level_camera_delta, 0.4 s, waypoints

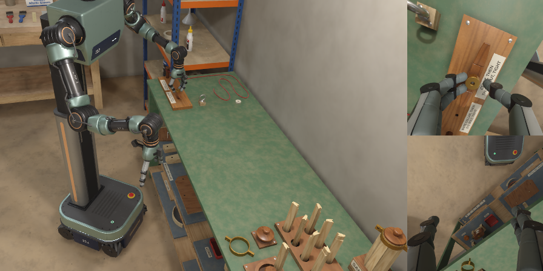R -118 1057 1068, 0 100 0, 35 0 94, 126, tips 0 -75 146, 12 74 147, -12 74 147. L -51 1173 1888, 0 100 0, -80 0 -60, 28, tips 0 23 146, 12 -22 147, -12 -22 146. Base. Camera 1246, 6 62 78, 100 -9 0

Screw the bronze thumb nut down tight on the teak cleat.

R500500500i500500500m500500500 L502500499500392500499t500500500i500500500m500500501 B500500500
